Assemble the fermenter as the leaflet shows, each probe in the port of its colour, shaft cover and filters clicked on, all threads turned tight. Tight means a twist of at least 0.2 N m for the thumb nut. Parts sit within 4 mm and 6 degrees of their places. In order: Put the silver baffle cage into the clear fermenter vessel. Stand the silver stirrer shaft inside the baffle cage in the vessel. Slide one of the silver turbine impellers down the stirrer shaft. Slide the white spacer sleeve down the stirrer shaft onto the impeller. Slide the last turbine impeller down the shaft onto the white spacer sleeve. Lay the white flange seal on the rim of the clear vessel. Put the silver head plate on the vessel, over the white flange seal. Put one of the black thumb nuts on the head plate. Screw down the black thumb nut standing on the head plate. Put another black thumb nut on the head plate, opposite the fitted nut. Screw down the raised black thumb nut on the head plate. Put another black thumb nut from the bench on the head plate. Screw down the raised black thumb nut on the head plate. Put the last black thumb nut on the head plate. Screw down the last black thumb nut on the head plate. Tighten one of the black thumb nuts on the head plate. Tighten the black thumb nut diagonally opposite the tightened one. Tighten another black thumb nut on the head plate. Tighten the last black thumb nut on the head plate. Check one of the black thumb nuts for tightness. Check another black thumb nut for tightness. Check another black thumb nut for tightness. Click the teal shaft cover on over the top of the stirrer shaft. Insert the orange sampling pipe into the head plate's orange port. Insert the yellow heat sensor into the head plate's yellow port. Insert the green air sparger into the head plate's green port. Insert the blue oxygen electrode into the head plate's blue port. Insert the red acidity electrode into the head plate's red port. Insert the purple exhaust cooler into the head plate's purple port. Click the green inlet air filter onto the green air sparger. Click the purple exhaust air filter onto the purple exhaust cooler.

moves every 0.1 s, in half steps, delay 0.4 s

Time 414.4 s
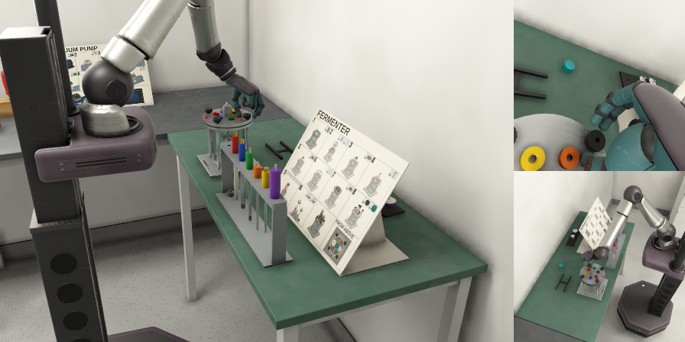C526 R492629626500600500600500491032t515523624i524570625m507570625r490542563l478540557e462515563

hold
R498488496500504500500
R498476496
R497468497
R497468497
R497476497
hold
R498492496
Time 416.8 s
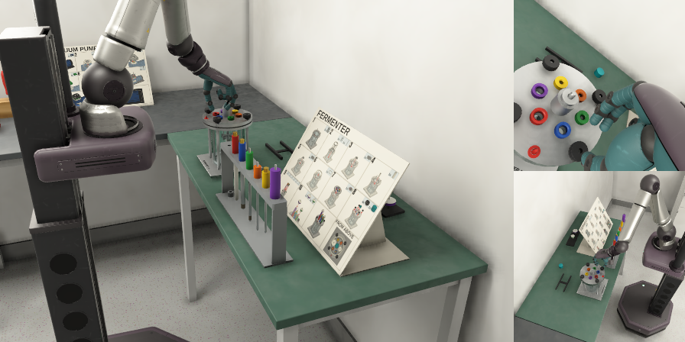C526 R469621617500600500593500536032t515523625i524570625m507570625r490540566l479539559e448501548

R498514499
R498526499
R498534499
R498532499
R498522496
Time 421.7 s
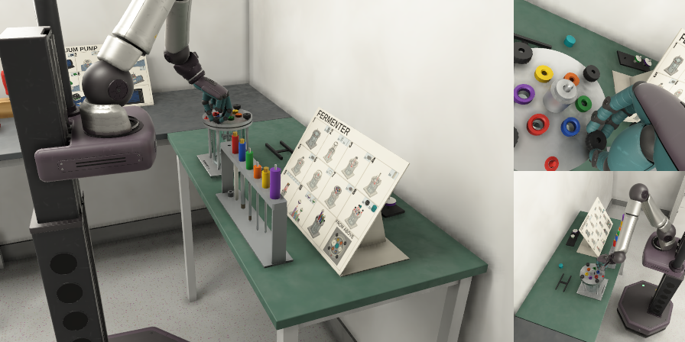C526 R468629617500600501599501486014t507530623i524557625m503562625r490543556l478541551e454509562

R497498495
Rt522536483i496481492m497482491
hold
hold
Rt512519494i499489496m501492496
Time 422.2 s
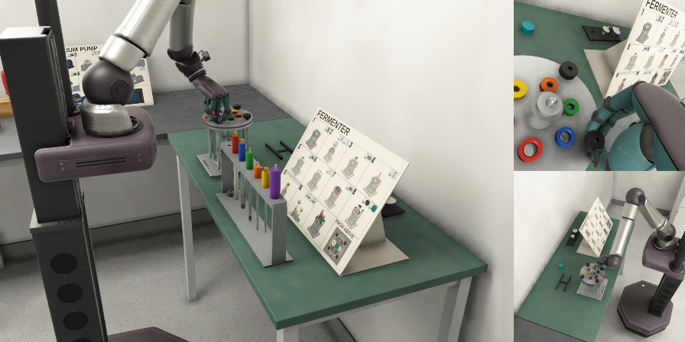C526 R468629616500600500589500455014t506531623i523560625m506560624r490543556l478541551e455513568

Rt499500500i499500500m499500500
Rt500498500i499502500m499502500
Rt500496500i499504500m499503500
Rt504492501i500508500m500508500r500499502l500499502
Rt508492501i501509499m501509500r501497503l500499504
Rt508496501m502506500r500498506l500499503
Rt506500501i501502500r500499504l501499505
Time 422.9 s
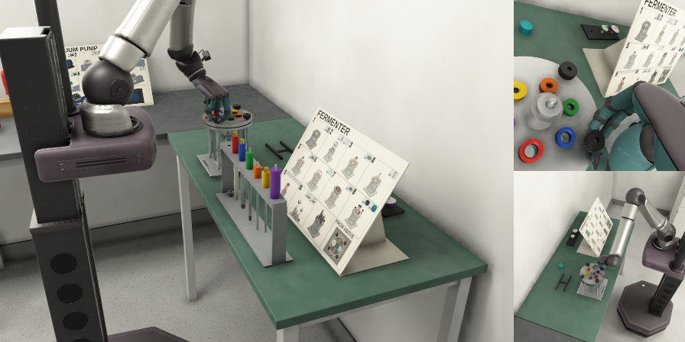C526 R468629617500600501589500454019t504529623i522563626m504562625r490543556l478541551e455513568

Rl501499504
Rr500500502l501499504
Ri501499500r500500502
Rr500500502
Rt501500500r500500502
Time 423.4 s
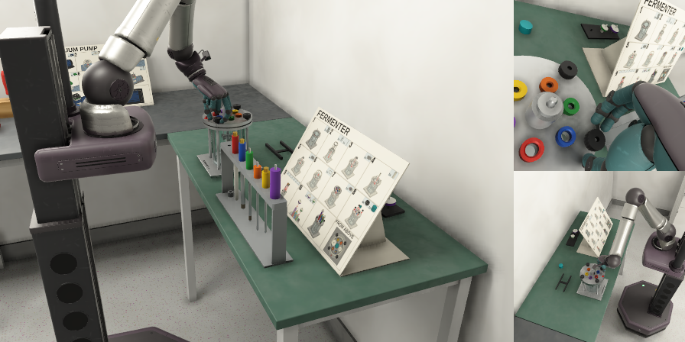C526 R468629617500600501589500454034t514522624i523572625m506571625r490540562l478540556e455513568

Rr500500502
hold
R498492499
R498480499
R500470497
R500466497
R500472497
hold
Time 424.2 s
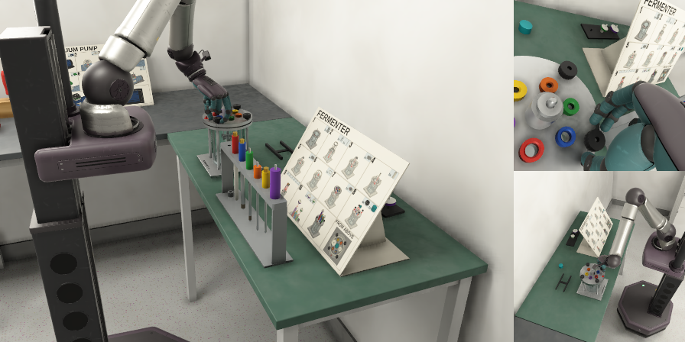C526 R468629617500600500589500454033t515523624i524570625m506571625r490540566l479539559e455513568

hold
hold
hold
R498476499500498500500
R502454507500494500500
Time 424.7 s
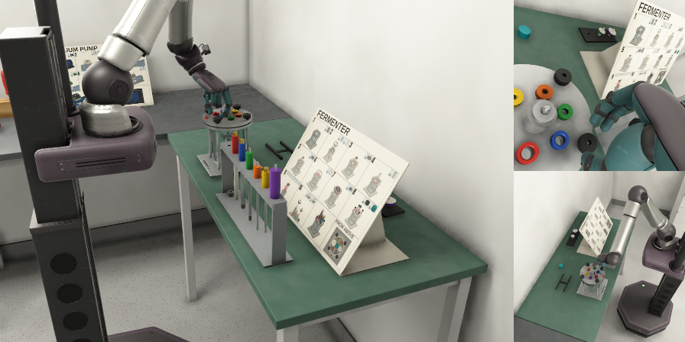C526 R468624617500600500589500454033t515523624i524570625m506571625r490540566l479539559e454511565

R514434530500480500500
R525430557500464500500
R539446584500448500500
R545466602500436500500
R551484612500430500500
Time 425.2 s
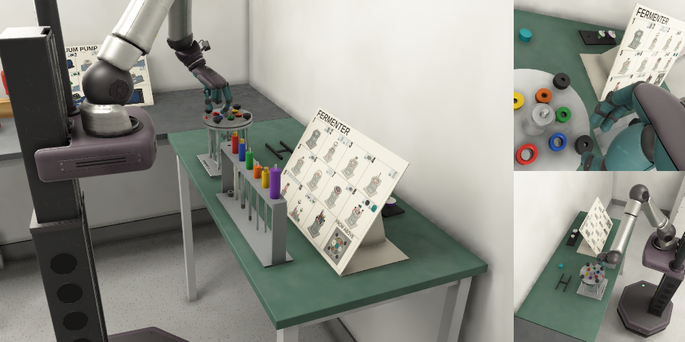C526 R468620618500600500590500456033t515523624i524570625m506571625r490540566l479539559e453509563

R551498612500430500500
R547524601501436498500
R538550583501446498500
R525562554501464498500
R511558530
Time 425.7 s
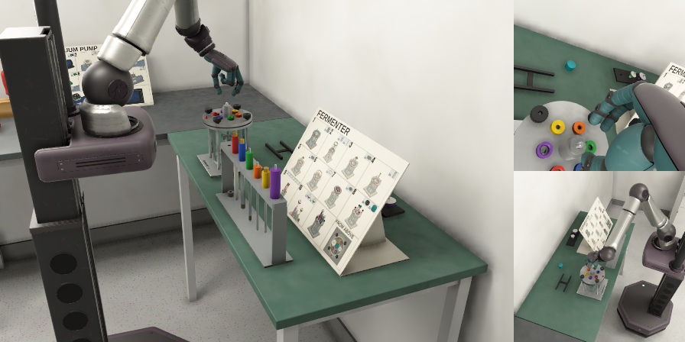C526 R476612635499600499600501491033t515523624i524570625m506571625r490540566l479539559e454509562

R504540511
hold
hold
hold
hold
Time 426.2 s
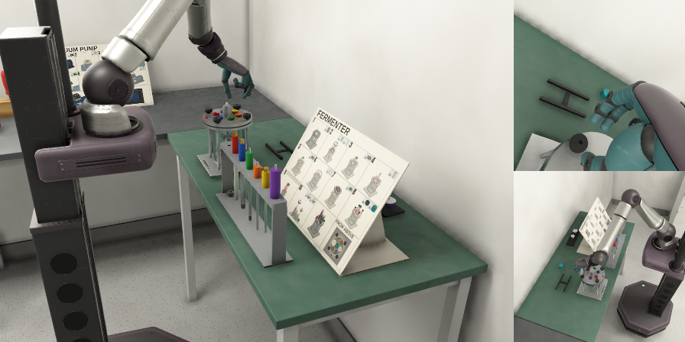C526 R482621649500600499598501519033t515523624i524570625m506571625r490540566l479539559e461518568

hold
R498512499500498500500
R498526499
R498534499
R497534497
R497522497
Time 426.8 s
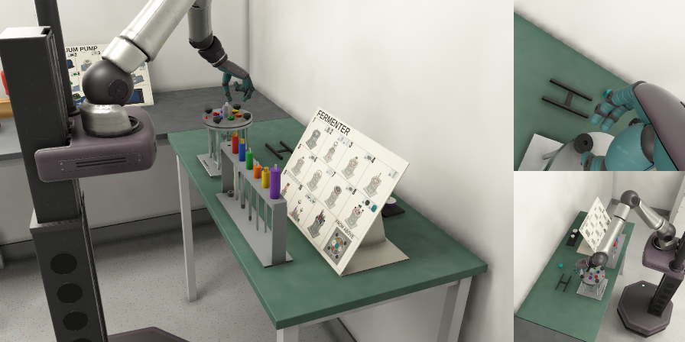C526 R483623649500600500598500520033t515523624i524570625m506571625r490540566l479539559e462519569

R498512496
hold
Rt500505500i500495500m501496500
hold
Rt500505500i500495500m500496500
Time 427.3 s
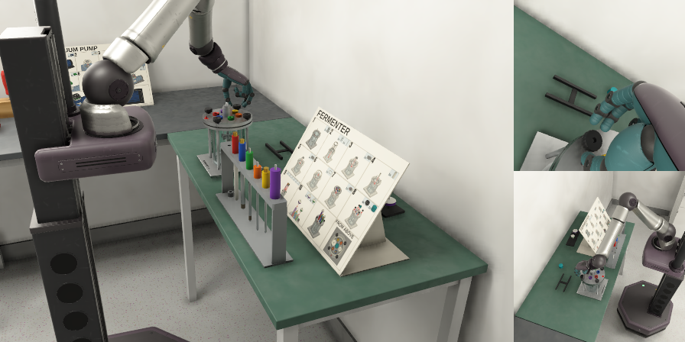C526 R482628649500600499598500520033t515523624i524570625m506571625r490540566l479539559e463522571

Rt500504500i500495500m500496500
Rt500499500i500495500m500496500
Rt500499500i500495500m500496500
Ri499500500m500496501
Rt500508498i499496499m500498499
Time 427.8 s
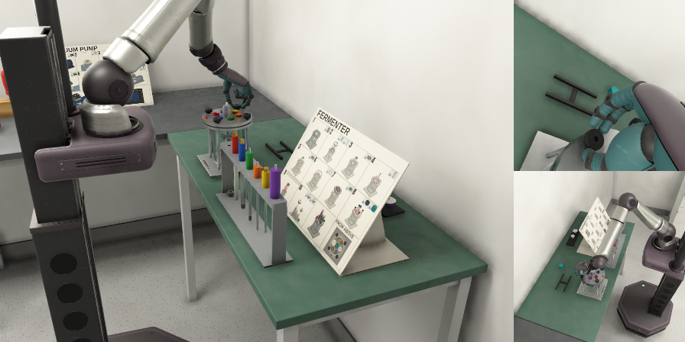C526 R482629649500600499598500520024t515527624i524566625m507567625r490540566l479539559e463522572

Rt502521494i498490497m499493497r500500498l500501498
Rt503529490i498485495m499488494r500500497l501500497
Rl501500497
R500500497t503527490i497484494m500487494r500500497l501500497
Rr500500497
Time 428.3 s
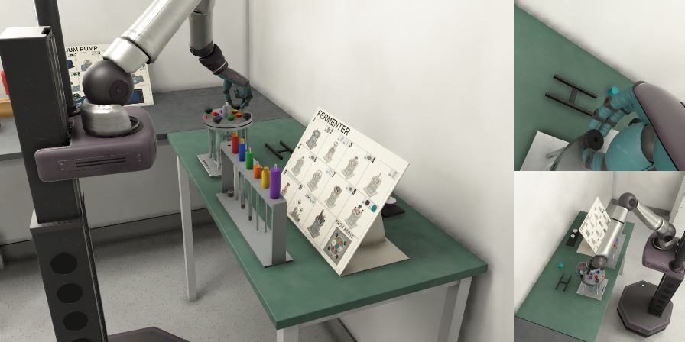C526 R483629649500600499598500520020t515528624i524562626m506563625r490540566l479539559e463522572

Rl500500498
Rr500500497l500500498
hold
Rr500501497l500501498
hold
Rt503531488i497483494m499486494l500501498
Rt504534485i497481492m499484492r500501499l500501499
Rt504537482i497480491m499483491l500501499
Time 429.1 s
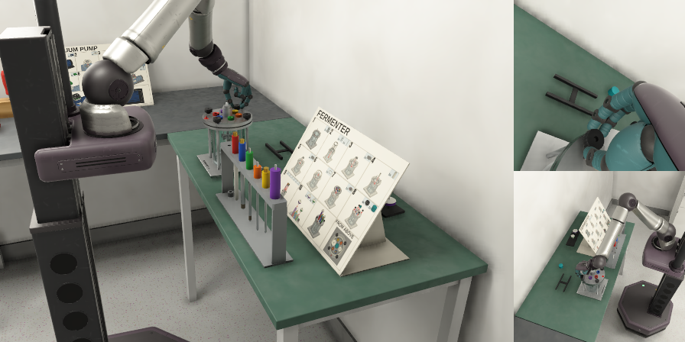C526 R482629649500600499598500520017t515530624i524561625m507562625r490540559l479540553e463522572

Rr499502499
R498500499i496481492
R498500499503502500500
R498500499503518500500
R498500499500538500500
R498500499500552500500
R498500499500558500500t506537483
R500500497500544500500
Rt511537483m497481490
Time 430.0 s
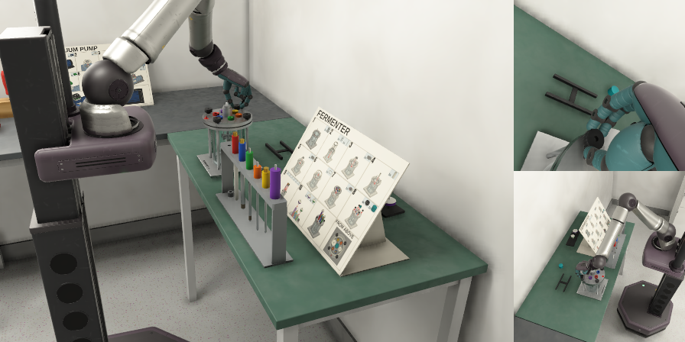C526 R482629649500600500598500518016t515530624i525560625m507562625r490543556l478541551e463522572

hold
hold
Rt514536483m502483492
hold
R498498496500506500500
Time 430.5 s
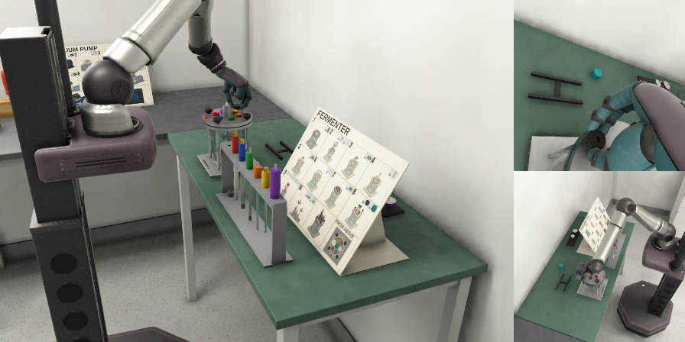C526 R482629650500600500599500488015t509531623i525559625m507563625r490543556l478541551e462526578

R500500497500526500500
R500500500500546500500t514537483i494481492
R498500499500546500500
R498500499
Rt517538482i498479491m498483491
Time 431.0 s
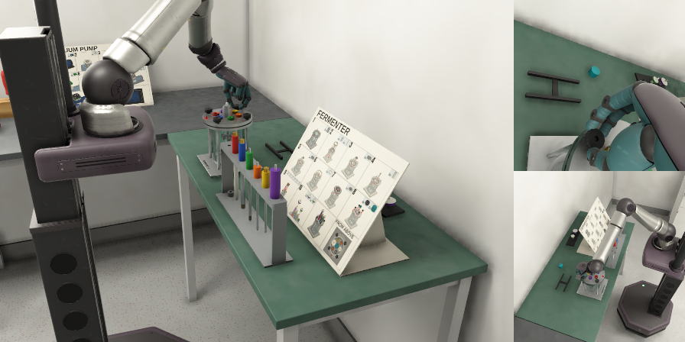C526 R482629649500600500599500486015t511530623i526560625m507562624r490543556l478541551e462526578

hold
hold
hold
R500498503500518500500t518538482i494479491m496482491
R500498503500534500500
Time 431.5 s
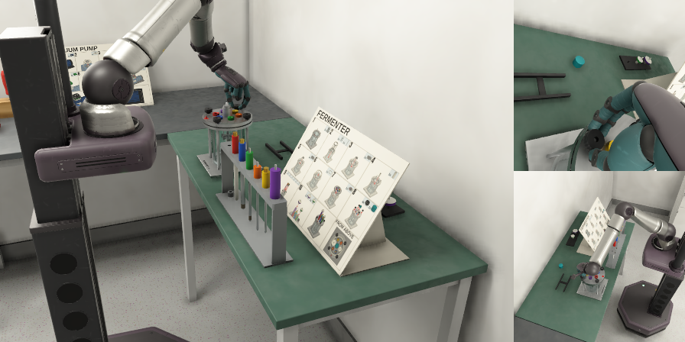C526 R483629649500600500594500465016t508530623i523561625m508561624r490543556l478541551e461529582

R500498503500548500500t519538481i493479490m498483492
R502498504501550498500t520537481i491478489m501489494
R503498503501538498500
hold
R505498504i488478489m501487493
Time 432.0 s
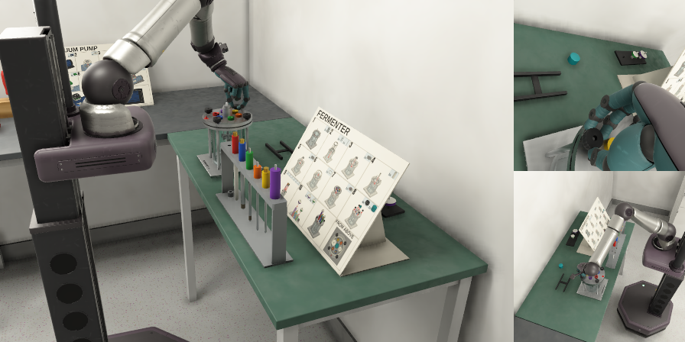C526 R482629648499600500591500458012t510532623i528559625m504558623r490543556l478541551e461530583

Ri488477488
hold
R503498503503502500500i494474488m499486493
hold
Ri497474489
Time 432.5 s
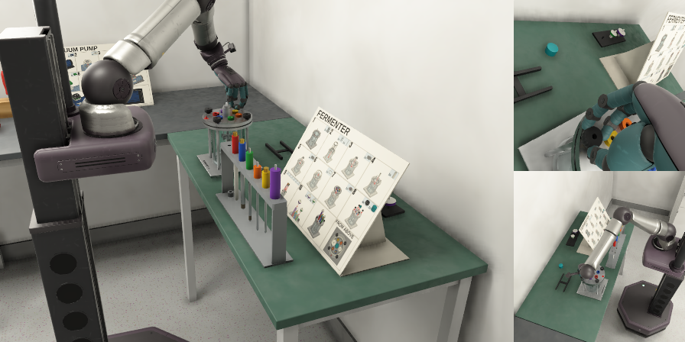C526 R482629648500600499579500439011t511532623i530559625m505559624r490543556l478541551e460534587

Rt514528489i497480492m500490495
R502498501t506510498i500493498m500497499
R500498500t500499500i503500500m500501500
Rt500497500i501503500m500503500
Rt501496500i500505500m500505500
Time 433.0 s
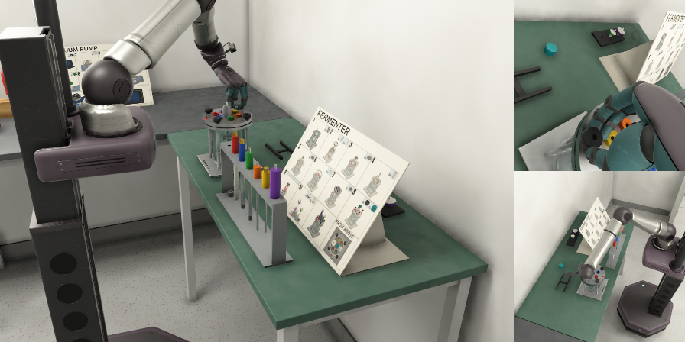C526 R482629648500600500579500439014t511531623i522563626m506558624r490543556l478541551e460534587

R498498499t504492500i500508499m501511501r500500503l500500503
Rt504493500i501505499m501512501r500499504l500499503
Rt503497500m501507501r500498507l501498506
Rm500501500r500499504
Ri500499500m500498500r500501503l500500503
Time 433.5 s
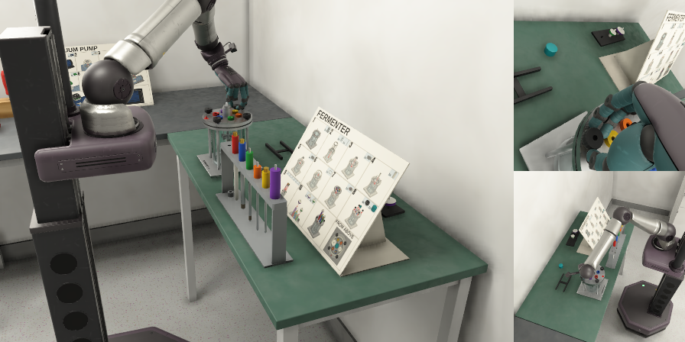C526 R482630649500600500579500438021t510528624i523566626m506562624r490543556l478541551e460534586

Rr500500502l500500502
Rr500500502
hold
R500498497500488500500r500499501l501500501
R500498497500464500500r500499501
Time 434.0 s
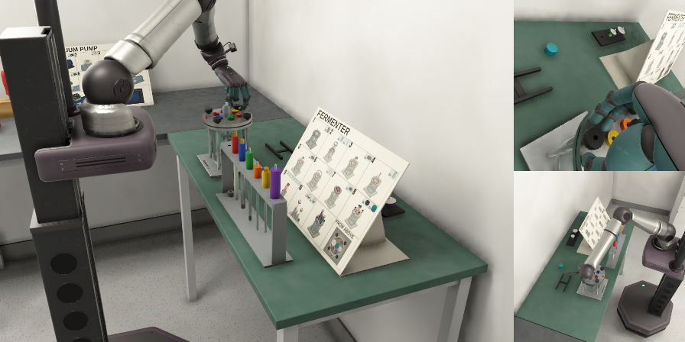C526 R482629649500600500579500438033t514523624i524570625m506570625r490542563l478540558e460534586

R498498499500442500500
R498496499500428500500r500500501
R498496499500422500500
R500496500500420500500
R500496500500418500500
R498498499501418498500
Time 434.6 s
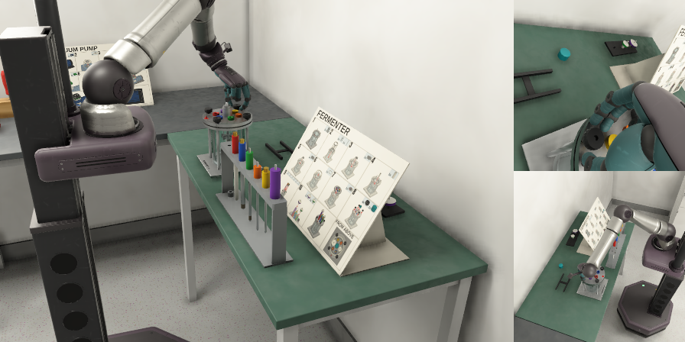C526 R482629649500600500589500454033t514523624i524570625m507570625r490540566l479539559e461532584

R498498499501432498500t501504501i500496501m500496501
R497498497502454501500i500496500
R497498497502478501500t500504500i500495500m500495500
Rt500505500i500494500m500494500
Rt500505500m500494500
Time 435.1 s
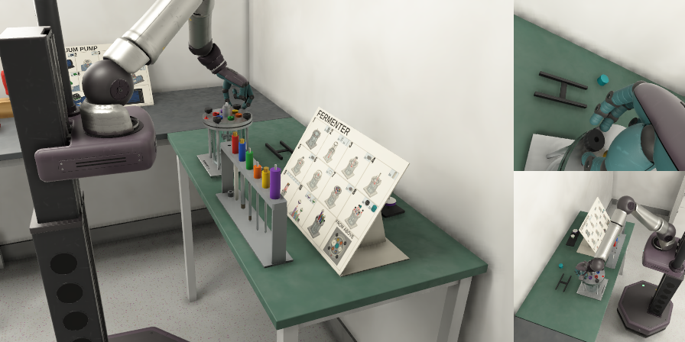C526 R483629649500600500600500506032t514523624i524570625m507570625r490540566l479540559e463525575

Rt500502500i500495500m500497500
Rt501507498i499496499m500496498
Rt502522493i498490496m499489495r500500498l500500498
Rt504535485i497484493m499483491r500500497
Rt503530488i498486494m499485493l501500497
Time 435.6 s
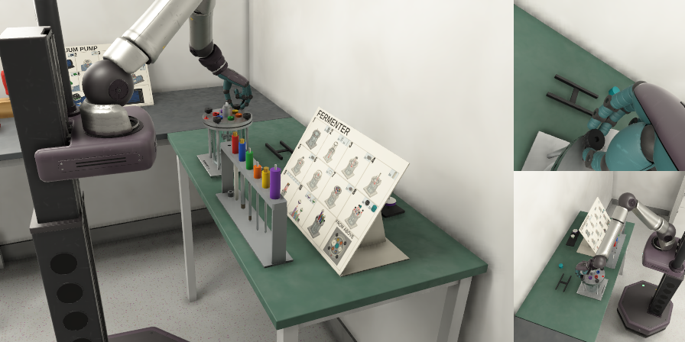C526 R482629649500600500598500520020t515528625i524562626m507563626r490540566l479540559e464522571

Rt503527490i498487496m499487494r500500497
Rr500500497l501500498
R500498497l500500498
Ri498487495r500500497l500500498
hold
R500500497r500501497l500501498
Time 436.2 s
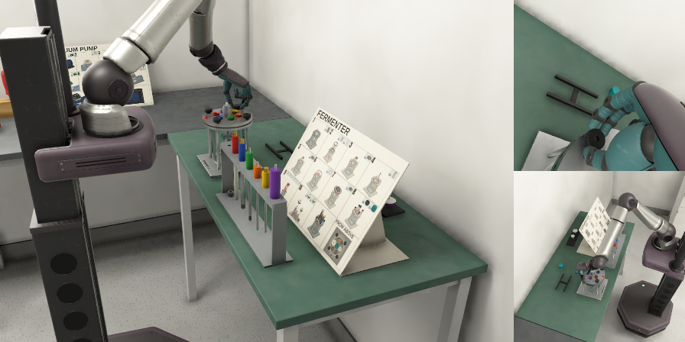C526 R482629649500600500598500520017t515530624i524561625m506562625r490540562l479540556e464522571

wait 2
Rr500501498l500501498
hold
Rt503530487i497486494m500486493
Rt504534485i497484494m500484493r500501499
Rt504537483i497482493m500482492
Rr499501499
hold
Rt504537482
R498500499500502500500
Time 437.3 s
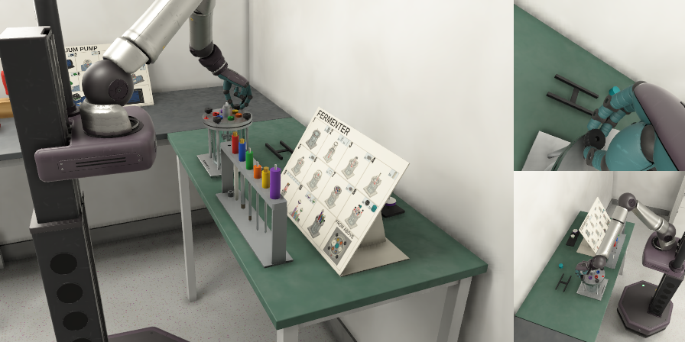C526 R482629649500600500598500520017t515530624i524561625m507562625r490542556l478542551e464523571

R498500499500518500500
R498500499500538500500
R498500499500552500500
R498500499500558500500
R500500497500544500500t508537482m497481490r500501500
hold
Rt512537483m496480490
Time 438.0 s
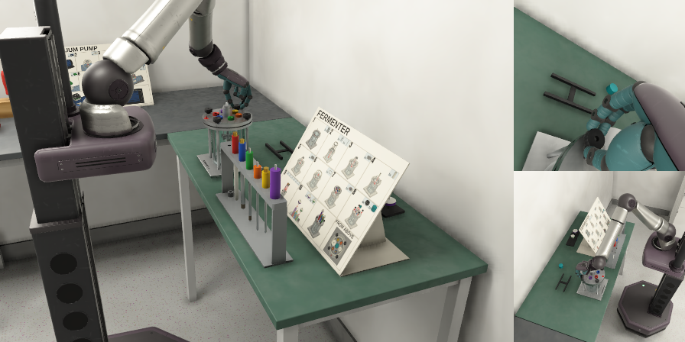C526 R482629649500600500599500513016t514530624i525560625m508562625r490543556l478542551e464523573

hold
Rt514537482i496485493
hold
R500498497500506500500
R501498496500526500500t514536482i495483492m502483491
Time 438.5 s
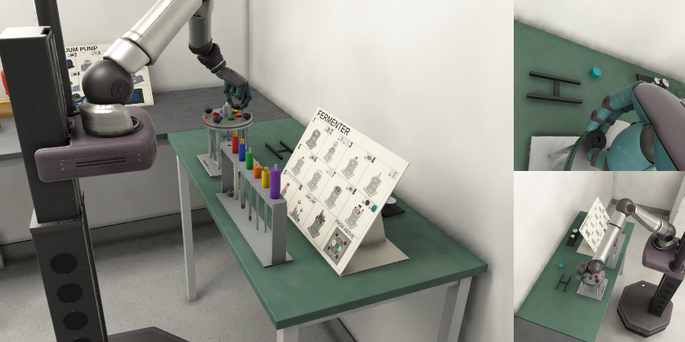C526 R482629650500600500599500487016t509530623i525558625m508563625r490543556l478542551e462526578

R503498497500548500500
R503498497500546500500
hold
Rt515537482i495483493m500480490
hold
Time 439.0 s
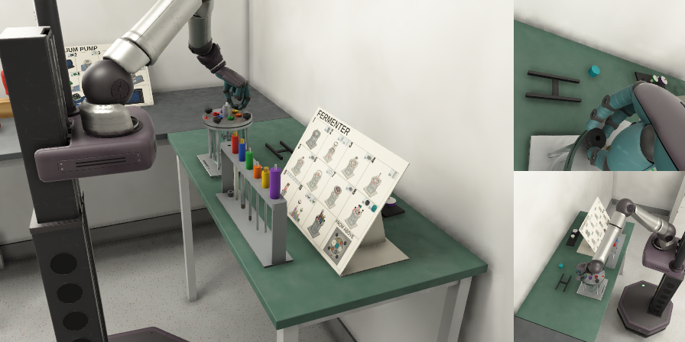C526 R482629649500600500599500484014t510531623i526560625m504562625r490543556l478542551e462527579

hold
R499498494
R499498494500506500500
R499498494500518500500
R499498494500534500500
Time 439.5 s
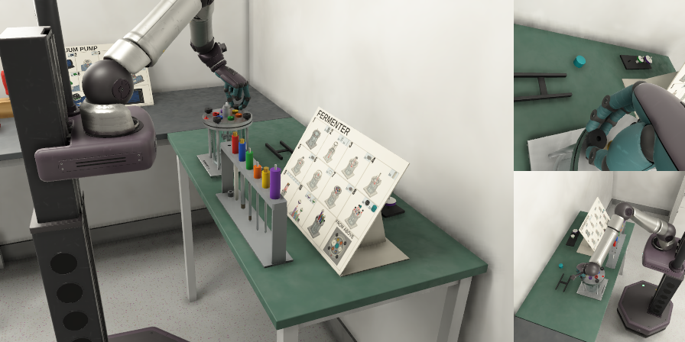C526 R482629650500600500594500465015t513531623i525558624m507563625r490543556l478542551e461530582

R499498494500546500500
R501498496500552500500t514537482i495482492
R500498497500540500500
hold
Rt518538481
hold
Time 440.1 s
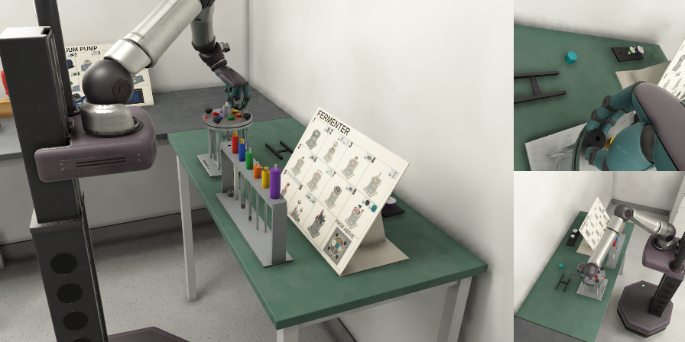C526 R482629649500600500588500453016t512531624i525559625m508563625r490543556l478542551e461532584

hold
Rt514529489i497486495m498484493
Rt506510497i499495498m499494498
Rt500499500i500501500m500501500
R498500496t500497500i500504500m500503500
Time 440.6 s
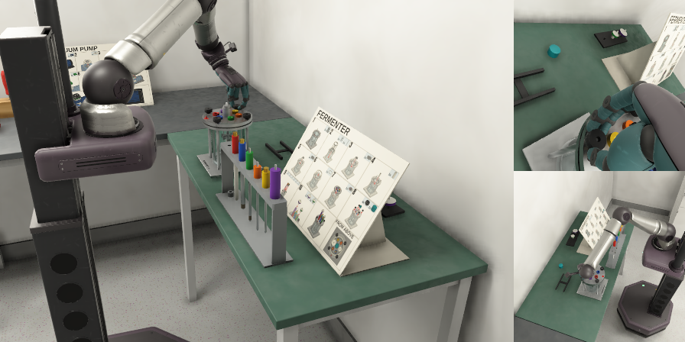C526 R483629649500600500580500439016t510531623i524559625m508563625r490543556l478542551e461534586

Rt501496500i500506500m500505500
R498500496500502500500t504493500i500510500m499508499r500498504l500499504
Rt505494501i499509501m499504500r500499503l500499503
R498498499t504498501i499505501r500498507l501498506
Rm499499500r500499504l501499503
Ri500499500r500500504l500500503
Rt501501500r500500502l500500502
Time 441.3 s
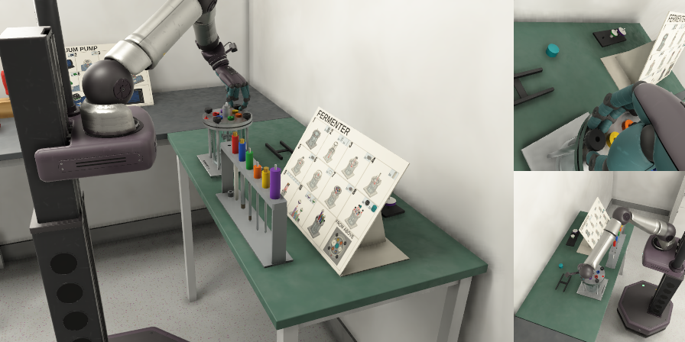C526 R483630649500600500579500439028t510525624i525566625m508569625r490543557l478541552e461535586

Rr500500502
Rr500500502
Rr500500502l501500501
Rr500499501
R500496497r500499501e492496504
R500484497e492492501
R500472497
